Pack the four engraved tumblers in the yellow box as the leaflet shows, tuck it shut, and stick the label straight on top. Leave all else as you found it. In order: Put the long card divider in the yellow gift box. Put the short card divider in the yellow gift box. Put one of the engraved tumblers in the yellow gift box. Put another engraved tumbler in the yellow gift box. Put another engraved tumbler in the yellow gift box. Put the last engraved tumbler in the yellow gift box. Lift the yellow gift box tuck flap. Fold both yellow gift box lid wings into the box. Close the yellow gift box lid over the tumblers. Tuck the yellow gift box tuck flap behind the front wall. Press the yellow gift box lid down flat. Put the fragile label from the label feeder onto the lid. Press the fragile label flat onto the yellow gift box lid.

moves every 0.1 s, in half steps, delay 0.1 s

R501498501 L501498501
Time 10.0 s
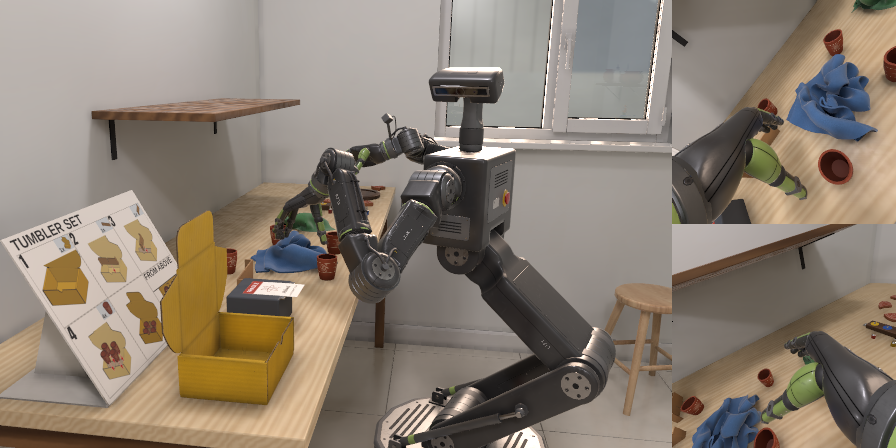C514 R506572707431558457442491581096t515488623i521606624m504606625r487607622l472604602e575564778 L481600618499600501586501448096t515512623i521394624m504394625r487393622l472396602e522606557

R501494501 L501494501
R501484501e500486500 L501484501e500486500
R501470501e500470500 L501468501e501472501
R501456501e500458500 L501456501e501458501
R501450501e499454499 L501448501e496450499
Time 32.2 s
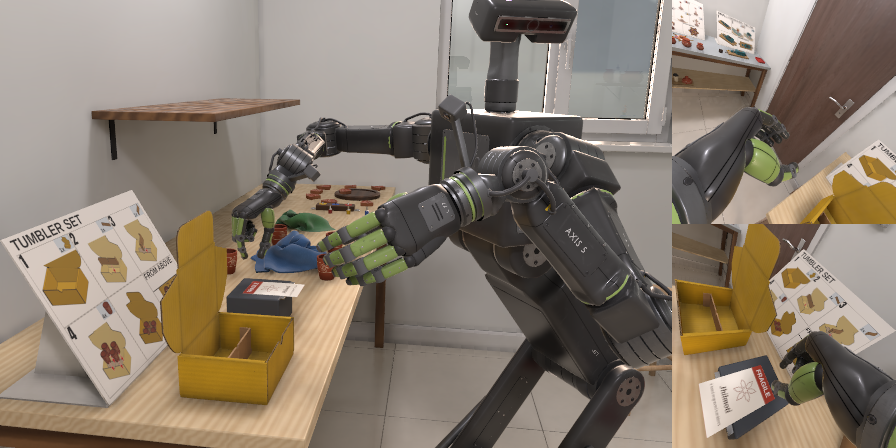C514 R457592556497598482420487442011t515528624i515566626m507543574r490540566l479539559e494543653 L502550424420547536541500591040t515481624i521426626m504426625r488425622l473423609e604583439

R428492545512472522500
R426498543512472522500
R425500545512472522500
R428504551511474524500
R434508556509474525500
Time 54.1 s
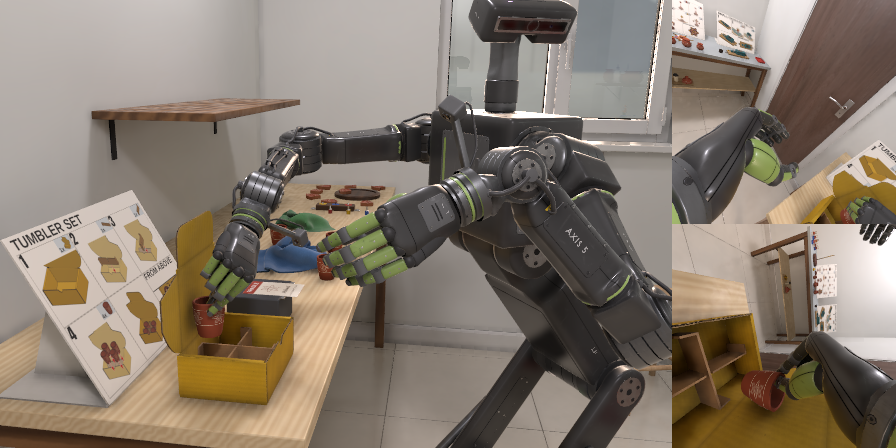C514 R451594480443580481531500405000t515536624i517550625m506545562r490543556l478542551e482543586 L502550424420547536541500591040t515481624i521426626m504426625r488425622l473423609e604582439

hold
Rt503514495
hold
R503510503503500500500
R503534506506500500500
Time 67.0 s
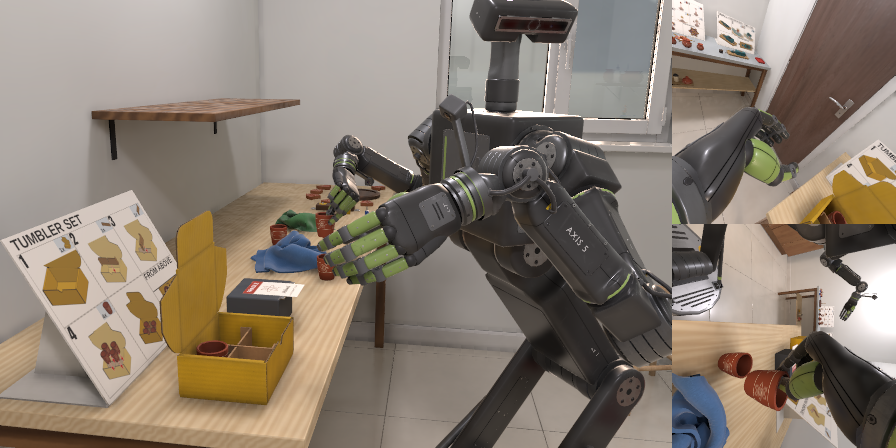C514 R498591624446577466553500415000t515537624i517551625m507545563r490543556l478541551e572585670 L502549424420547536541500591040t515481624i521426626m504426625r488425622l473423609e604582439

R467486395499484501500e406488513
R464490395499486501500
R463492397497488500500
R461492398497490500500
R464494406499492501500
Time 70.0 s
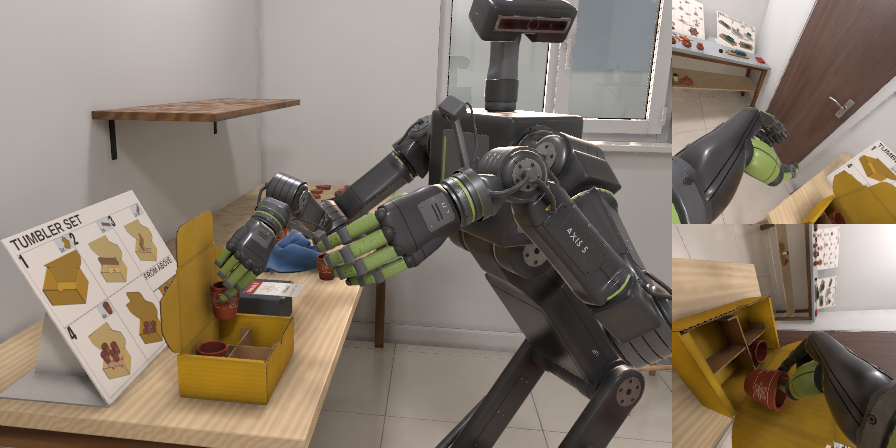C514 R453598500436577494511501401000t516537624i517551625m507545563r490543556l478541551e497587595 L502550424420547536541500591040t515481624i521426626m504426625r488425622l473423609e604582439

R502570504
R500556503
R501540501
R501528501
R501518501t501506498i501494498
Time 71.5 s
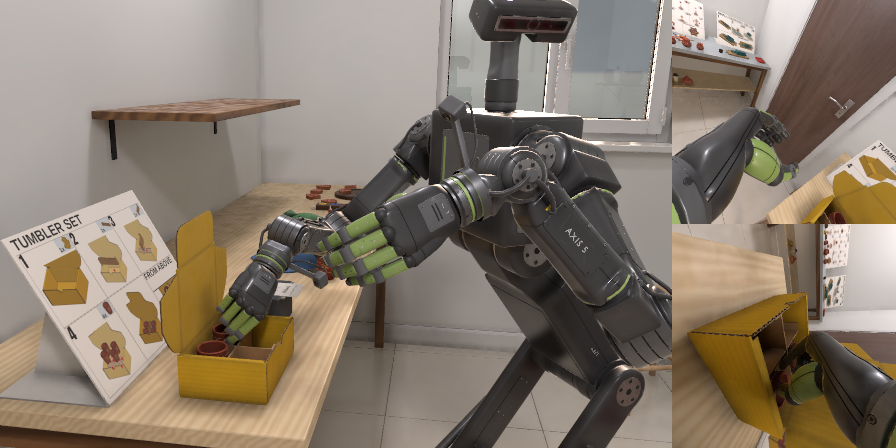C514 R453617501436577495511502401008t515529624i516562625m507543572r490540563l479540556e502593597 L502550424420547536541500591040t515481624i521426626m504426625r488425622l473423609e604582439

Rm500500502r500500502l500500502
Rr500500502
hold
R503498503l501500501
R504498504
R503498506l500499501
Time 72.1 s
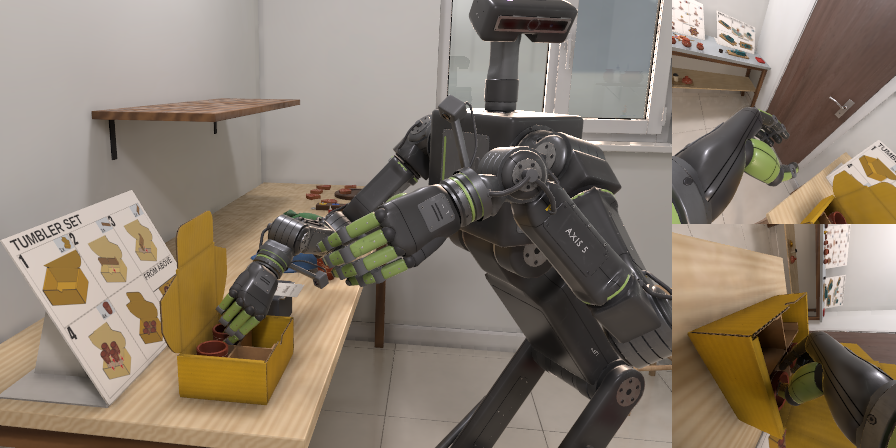C514 R454617501436577495511502401008t515529624i516562625m507543574r490541566l479540559e502593597 L502550424420547536541500591040t515481624i521426626m504426625r488425622l473423609e604582439

hold
R503496503
hold
hold
R500498503
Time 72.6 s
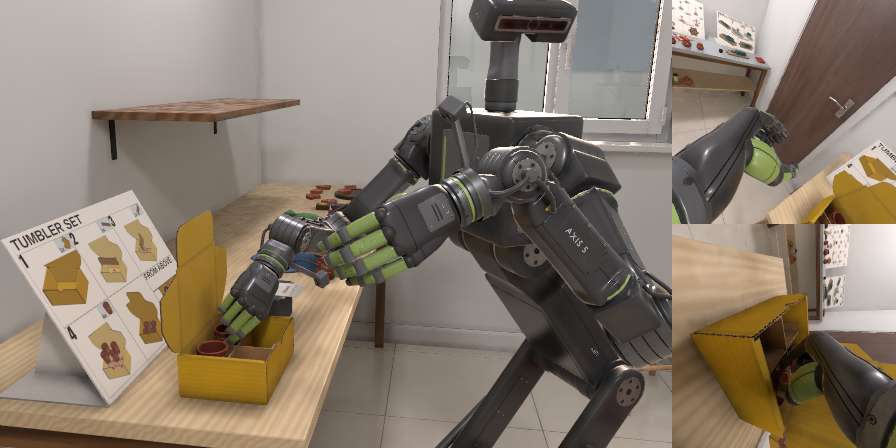C514 R454616501436577495511502401008t515529624i516562625m507543574r490541566l478539560e502594597 L502550424420547536541500591040t515481624i521426626m504426625r488425622l473423609e604582439

hold
hold
hold
R501494501
R501470501
R502444504t500496500i500504500
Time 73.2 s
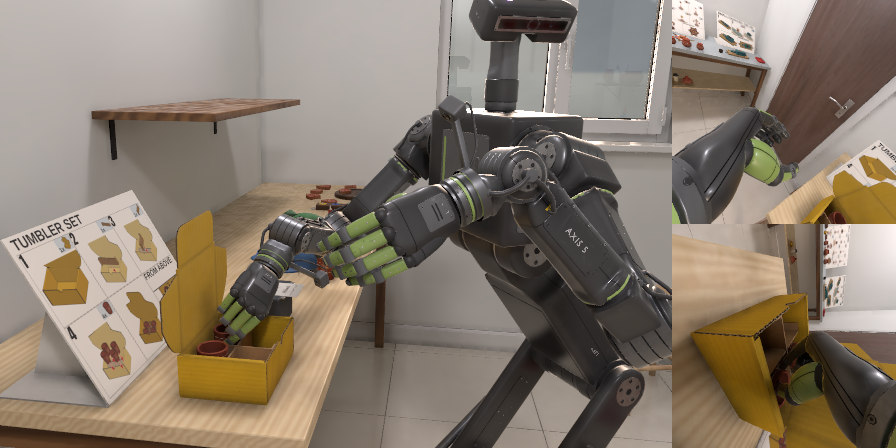C514 R454616501436577495511502401008t515529624i516562625m507543574r490541566l478539560e502594597 L502550424420547536541500591040t515481624i521426626m504426625r488425622l473423609e604582439

R502428524500502497500t500499500
R504428548500504494500i499503500e487488520
R508454576498508493500e499504548
R512486599497512494500
R511502609497514494500
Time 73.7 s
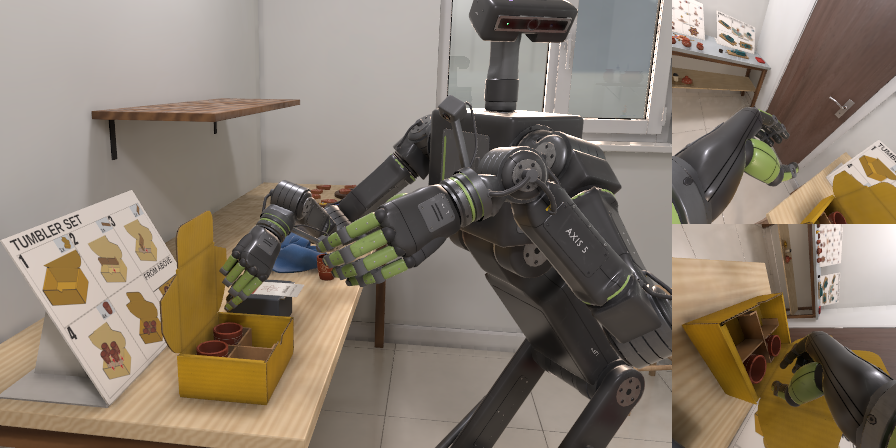C514 R455601510438579496508501400011t515528624i515565625m507543574r490541566l478539560e499591603 L502550424420547536541500591040t515481624i521426626m504426625r488425622l473423609e604582439

R512504610498514493500
R512504610498514493500
R511502609498514493500
R511502609498514493500
R511504611498512493500
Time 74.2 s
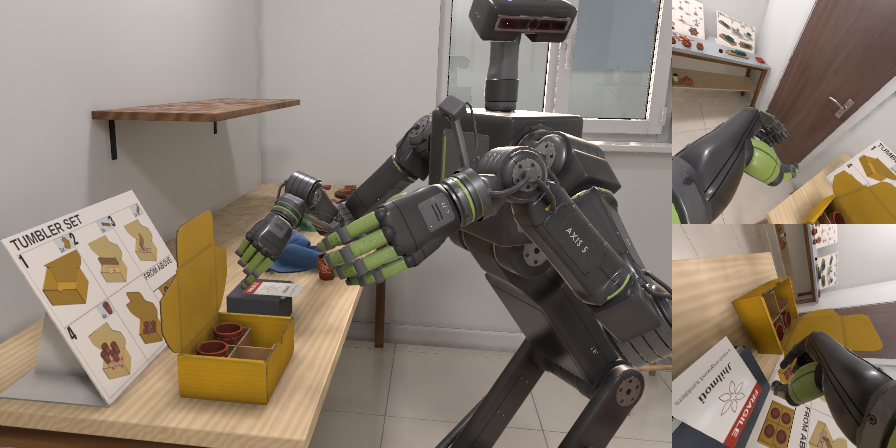C514 R458602539442582501496498400011t515528624i515565625m507543574r490541566l478539560e505594627 L502550424420547536541500591040t515481624i521426626m504426625r488425622l473423609e604582439

R512504610498512493500
R511502609498514493500
R509502607498514493500
R508502609498514493500e553450596
R505500609498516493500e557440591
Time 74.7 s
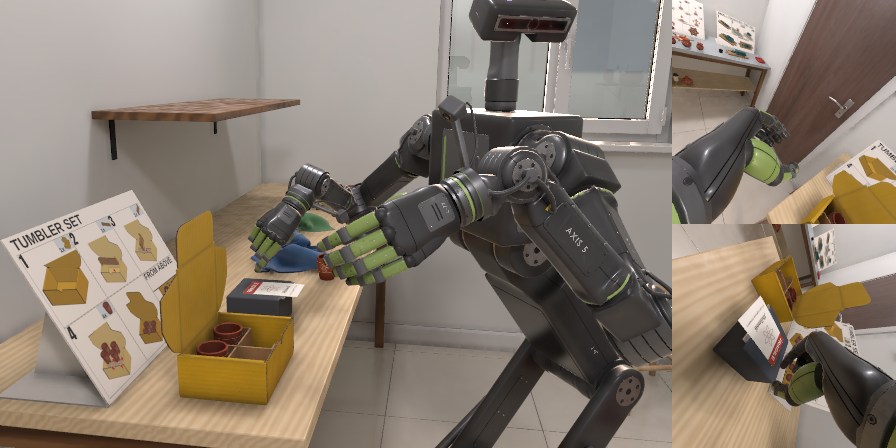C514 R462603569448585506484497401011t515528624i515565625m507543574r490541566l478539560e517586655 L502550424420547536541500591040t515481624i521426626m504426625r488425622l473423609e604582439

R502500609500516494500e558426587
R498500605500518494500e558424576
R496498601498518496500e567462549
R492498602498520496500e573496527
R488500607498522496500e573510516
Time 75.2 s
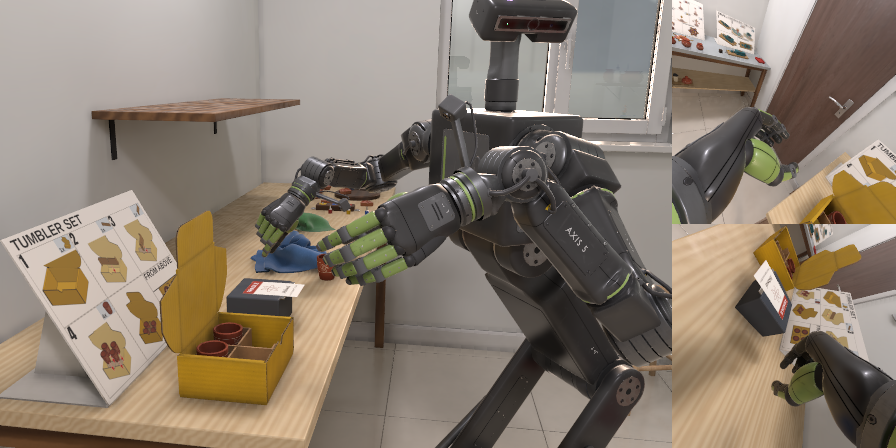C514 R462603597454588511468496405011t515528624i515565625m507543574r490541566l478539560e534570676 L502550424420547536541500591040t515481624i521426626m504426625r488425622l473423609e604582439

R484498608500524497500e563512509
R484498608501524496500e552516502
R482500610500524494500
R484500608498524496500
R485500607500524494500
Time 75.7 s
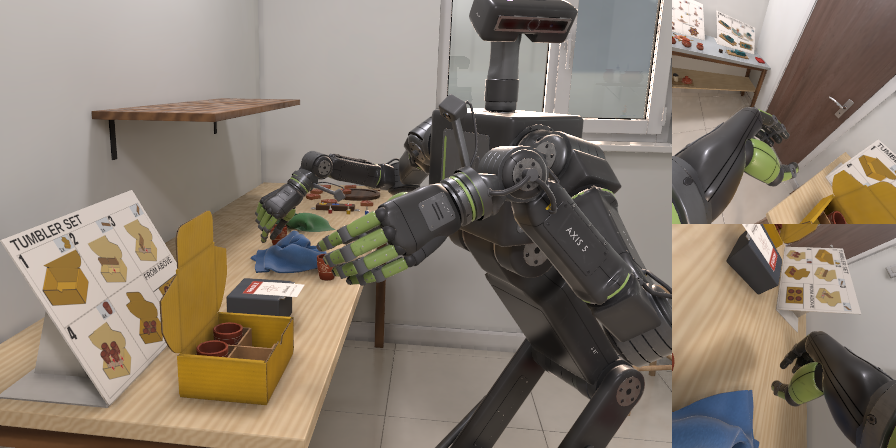C514 R459603626460590519449495414011t515528624i515565625m507543574r490541566l478539560e550573678 L502550424420547536541500591040t515481624i521426626m504426625r488425622l473423609e604582439

R487500608500524494500
R488500607500524497500
R488500607500524497500
R489500608500522494500
R491500606501522496500
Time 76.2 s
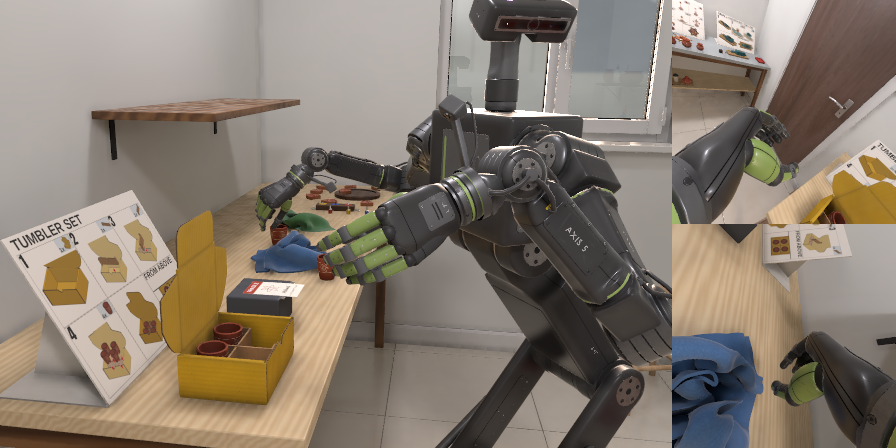C514 R456603656469592525431496427011t515528624i515565625m507543574r490541566l478539560e557575677 L502550424420547536541500591040t515481624i521426626m504426625r488425622l473423609e604582439

R489500605500522497500
R491500606500522497500
R489500605500522497500e486482509
R489500602500522497500
R492498585500518497500
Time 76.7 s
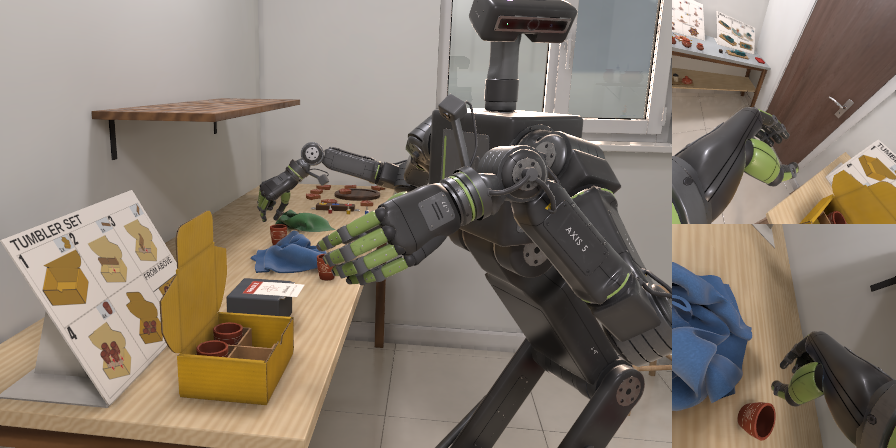C514 R454604685478593529418498443011t515528624i515565625m507543574r490541566l478539560e555573678 L502550424420547536541500591040t515481624i521426626m504426625r488425622l473423609e604582439

R495498561500512497500
R498498534501508499500
hold
hold
hold
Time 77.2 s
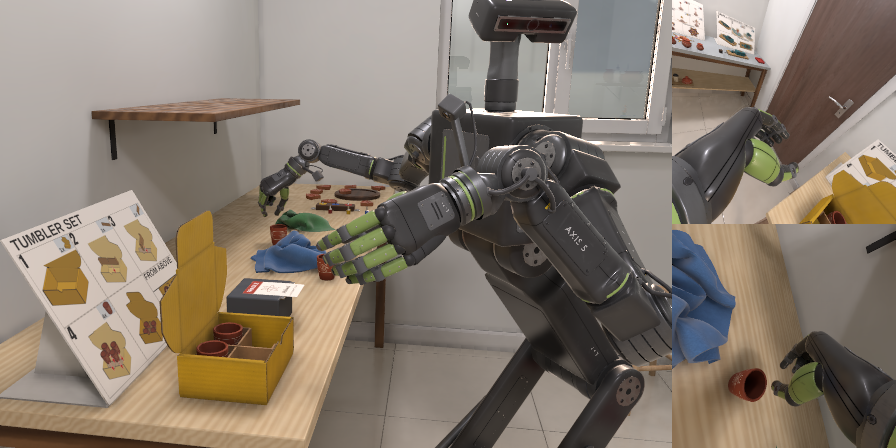C514 R453604700482594531413500451011t515528624i515565625m507543574r490541566l478539560e551571679 L502549424420547536541500591040t515481624i521426626m504426625r488425622l473423609e604582439

hold
hold
R500498497
R498500496
hold
hold
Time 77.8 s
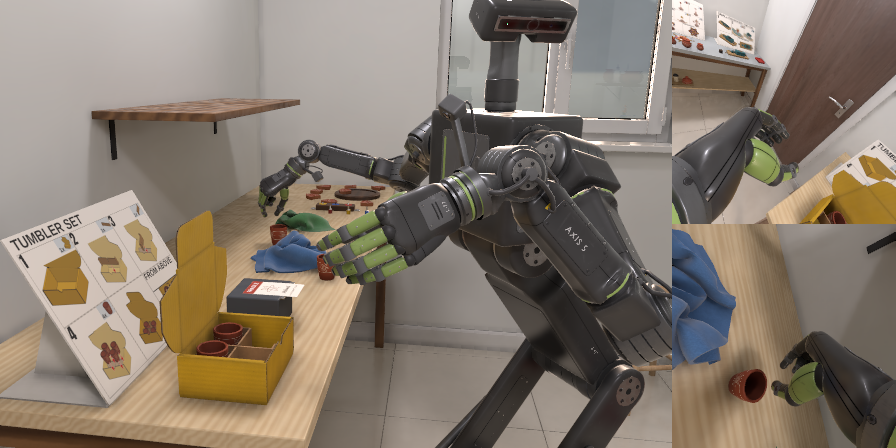C514 R453604699483593531413500452011t515528624i515565625m507543574r490541566l478539560e551571679 L502549424420547536541500591040t515481624i521426626m504426625r488425622l473423609e604582439

hold
R501514496
R503530491
R504538493
R503536494
R501532499
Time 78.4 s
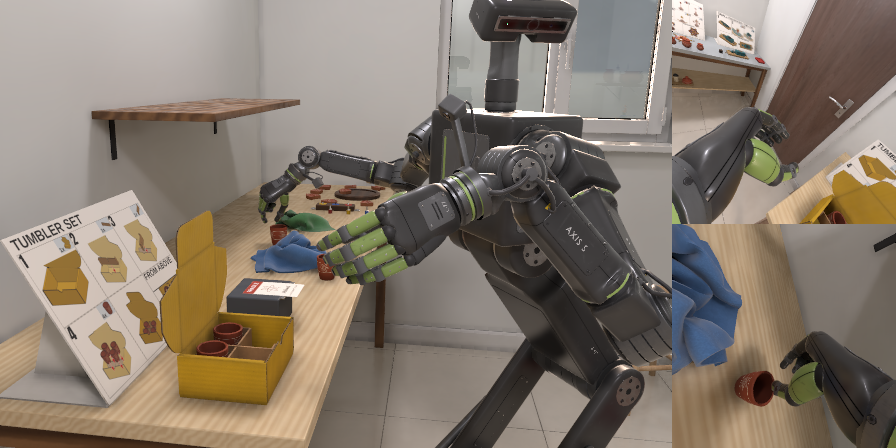C514 R453610698483593531413500452011t515528624i515565625m507543574r490541566l478539560e552573678 L502549424420547536541500591040t515481624i521426626m504426625r488425622l473423609e604582439

R501526499
R501516499
hold
hold
Rt500505500i501496500
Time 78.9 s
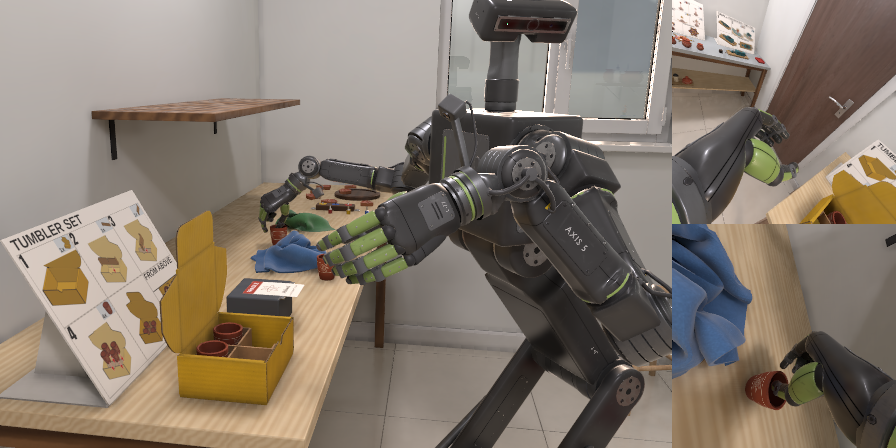C514 R453616698482593531413500452011t515528624i515565625m507543574r490541566l478539560e553575677 L502549424420547536541500591040t515481624i521426626m504426625r488425622l473423609e604582439

hold
Ri501496500
R500498500t500504500i500496500
Rt500503500i500496500
Rt500503500i500496500
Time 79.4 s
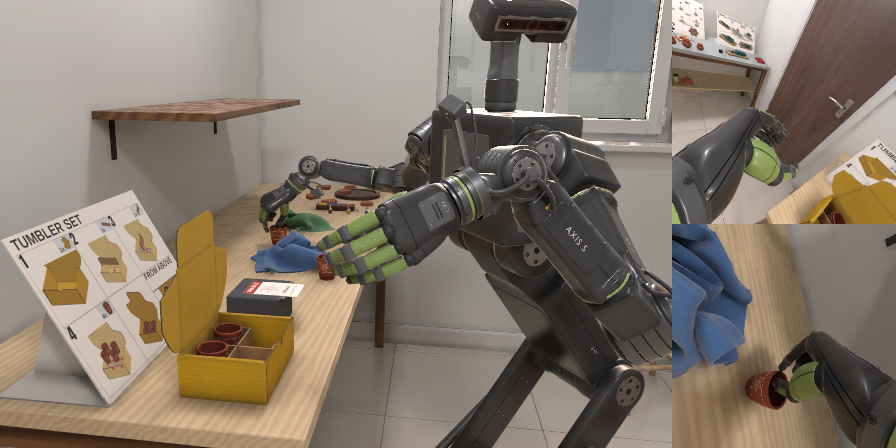C514 R453616698482593531413500452003t515534624i516560625m507543574r490541566l478539560e553575677 L502549424420547536541500591040t515481624i521426626m504426625r488425622l473423609e604582439

Rt499504500i500495500
Ri500495500
Rt500504500i501495500
Rt500504500i500495500
Rt501503499i501497499
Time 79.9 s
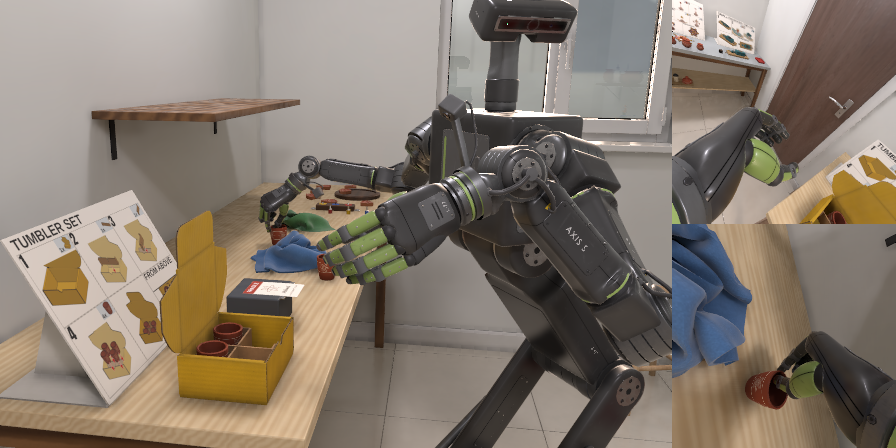C514 R453616698482593531413500452000t515538625i516554626m507543574r490541566l478539560e553575677 L502549424420547536541500591040t515481624i521426626m504426625r488425622l473423609e604582439

Rt501507497i501493497m500500498r500500498l501501498
Rt501511496i502489495m500500497r500500497
Rm500500497l501501497
Rm500500497r500500497
Rm500500497r500500497l501500498
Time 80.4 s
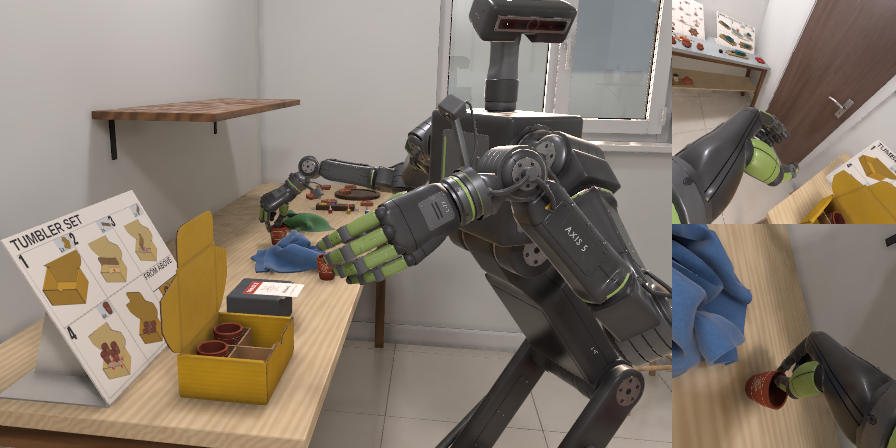C514 R453616698482593531413500452000t515539624i516553625m507544571r490541563l479540557e553575677 L502549424420547536541500591040t515481624i521426626m504426625r488425622l473423609e604582439

Rm500500497l500500498
Rm500500497r500500497l500500498
hold
R501492499m500500497r500501497l500501498
R501470499
R496444496500498500500m500500497r500501498l500501498
R475428485497496506500
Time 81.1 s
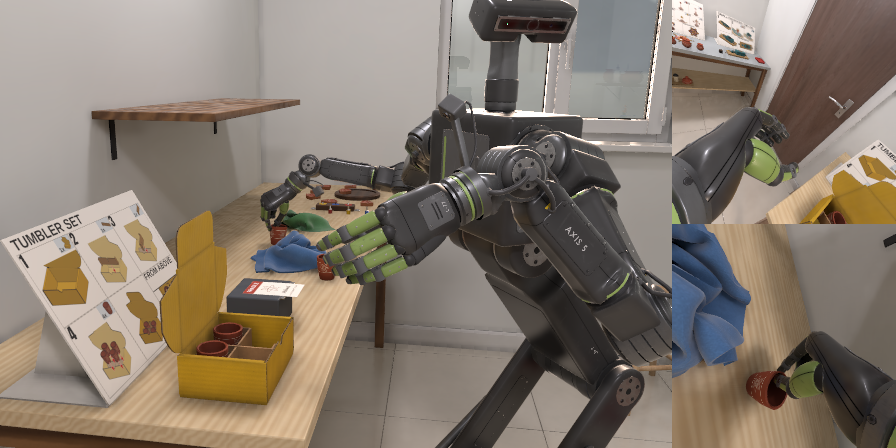C514 R453613698482593531413500452000t515539624i517553625m507544566r490541558l479541553e553574678 L502549424420547536541500591040t515481624i521426626m504426625r488425622l473423609e604582439

R454424470493494513500t501511496m500501498r499501498l500501498
R439430454488492516500e463478504
R434442441485488519500e460480501
R441454428485484516500
R452460417486482512500
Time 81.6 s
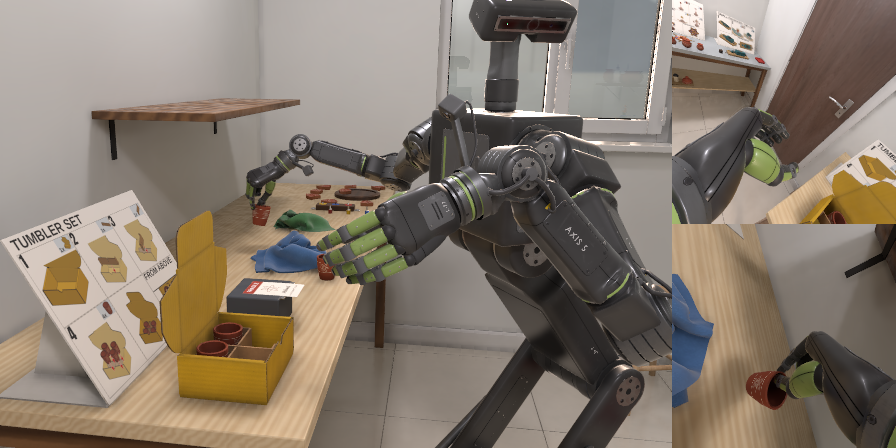C514 R440596688470593522417486446000t515539624i517552625m507545563r490542556l478542551e545569679 L502549424420547536541500591040t515481624i521426626m504426625r488425622l473423609e604582439

R466468405488478507500
R477478399489476506500
R485486396490476502500
R492490394490476499500e479484499
R499494392491474497500e480480501
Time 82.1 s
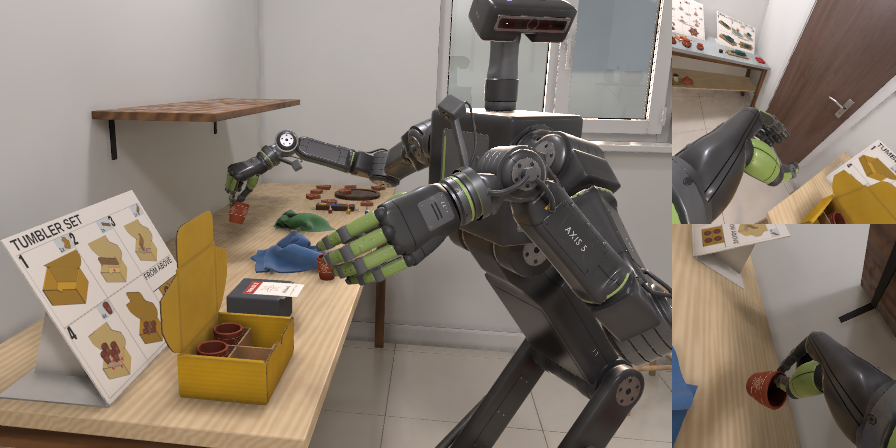C514 R430589663462592505430475433000t515539624i517552625m507545563r490542556l478542551e536566678 L502550424420547536541500591040t515481624i521426626m504426625r488425622l473423609e604582439

R505498395494474497500
R509500394496474496500
R515502393494474495500
R519502395496474496500
R522502395497474494500
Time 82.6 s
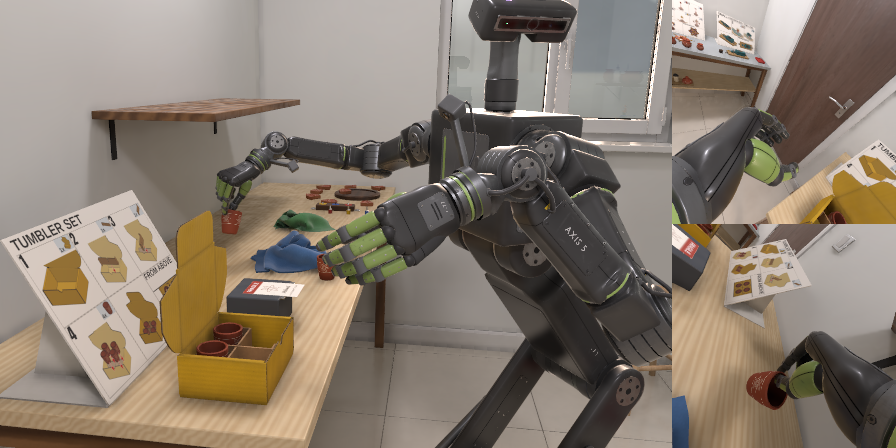C514 R431589633466594491447473420000t515539624i517552625m507545563r490542556l478542551e529560678 L502550424420547536541500591040t515481624i521426626m504426625r488425622l473423609e604582439

R525502394497474494500
R528502394498474496500
R530502394498474496500
R531500397498476496500
R533498397500476497500
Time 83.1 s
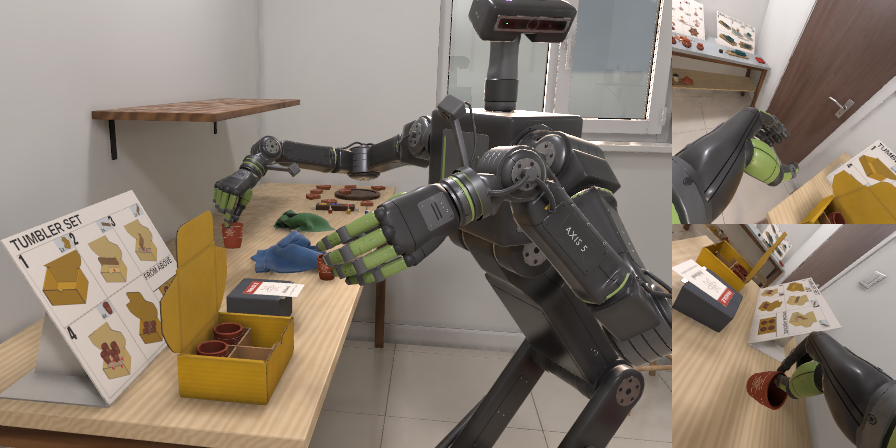C514 R438590604474595483466474409000t515539624i517552625m507545563r490542556l478542551e520562672 L502550424420547536541500591040t515481624i521426626m504426625r488425622l473423609e604582439

R536496397501474499500
R538496398503476497500
R539496400503476497500
R542494400501476499500
R542492402501478499500
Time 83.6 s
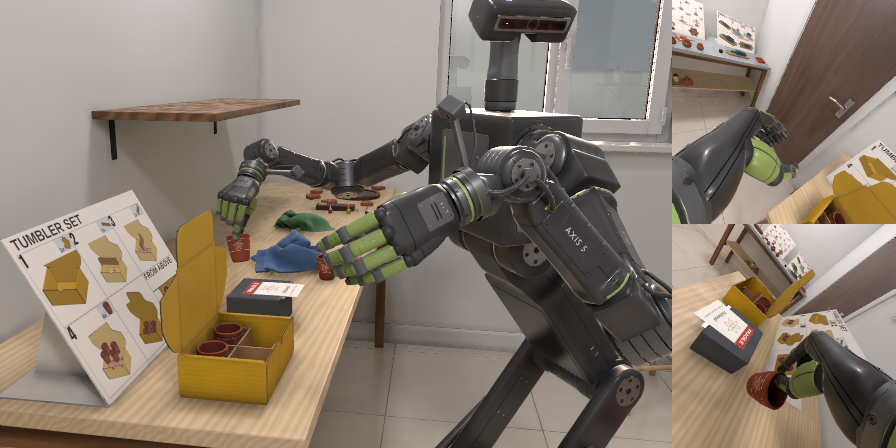C514 R447590576481596479488477404000t515539624i517552625m507545563r490542556l478542551e508572658 L502550424420547536541500591040t515481624i521426626m504426625r488425622l473423609e604582439

R543492401503478500500
R542492400504478501500
R543492401504480501500
R543492401504480501500
R542492402503482503500
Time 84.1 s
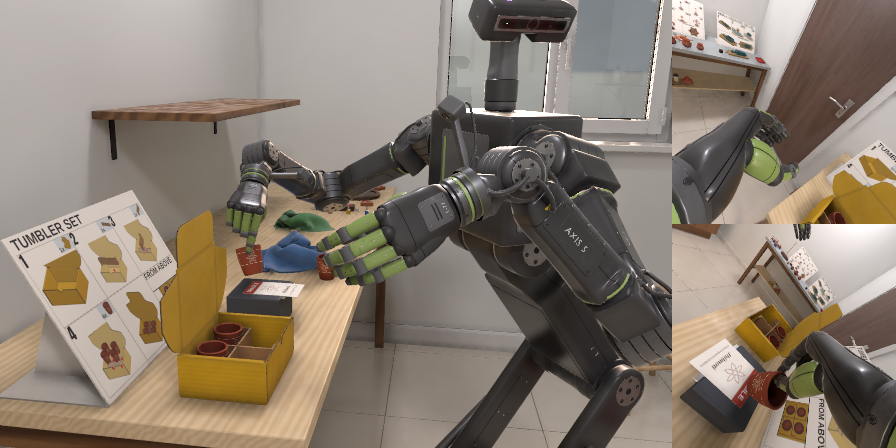C514 R458589548486597480508481402000t515539624i517552625m507545563r490542556l478542551e497576639 L502550424420547536541500591040t515481624i521426626m504426625r488425622l473423609e604582439

R542492400504484504500
R541496401506486505500
R538498398506486505500
R533500397504490507500
R528502397506494508500
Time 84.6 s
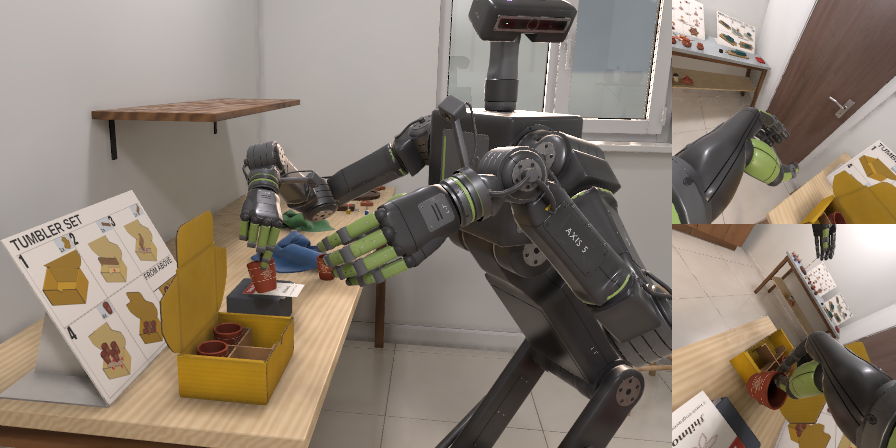C514 R468588520485597483523487404000t515539624i517552625m507545563r490542556l478542551e489576615 L502550424420547536541500591040t515481624i521426626m504426625r488425622l473423609e604582439

R522508397506496511500
R515512396506500514500
R501516397505504515500
R487518403505508518500
R485518423502508518500
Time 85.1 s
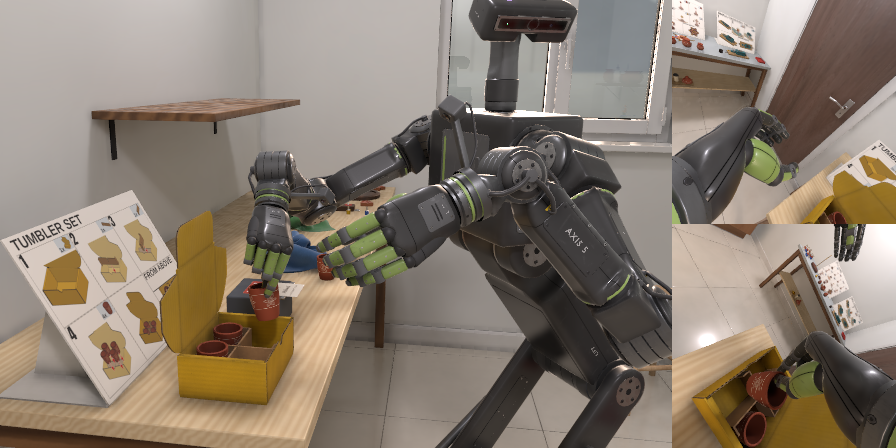C514 R472591491475596489526496404000t515539624i517552625m507545563r490542556l478542551e489571588 L502550424420547536541500591040t515481624i521426626m504426625r488425622l473423609e604582439

R487514447500506514500
R492506473
Rt502512496i502491497m500500499r500501500
R499496504499500501500
hold
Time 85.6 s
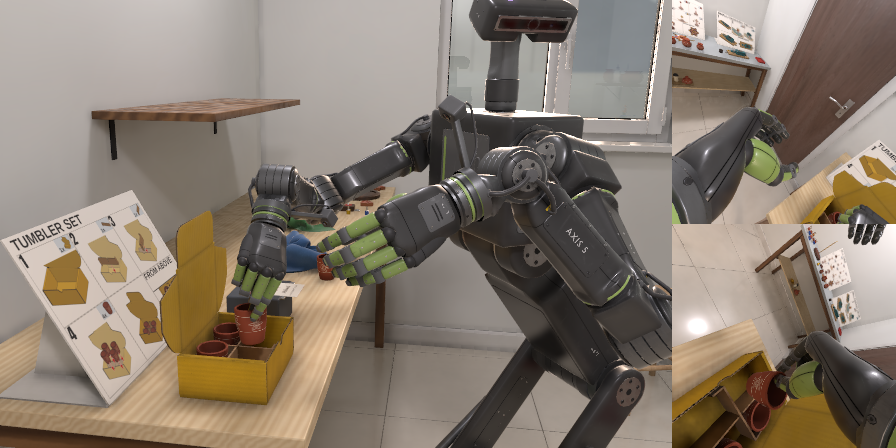C514 R469595478466594493522501403000t515539624i517553625m507545563r490542556l478542551e492568576 L502550424420547536541500591040t515481624i521426626m504426625r488425622l473423609e604582439

R500498503
hold
hold
R502498504
hold
R502496504
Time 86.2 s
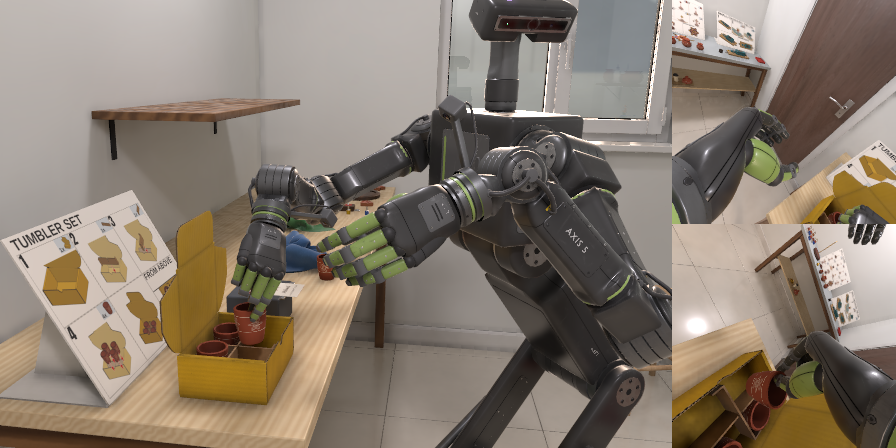C514 R469595478466594493522500403000t515539624i517553625m507545563r490543556l478542551e492568576 L502550424420547536541500591040t515481624i521426626m504426625r488425622l473423609e604582439

hold
hold
R499520504503500503500
R495544506
R496560504501500501500
R499564504
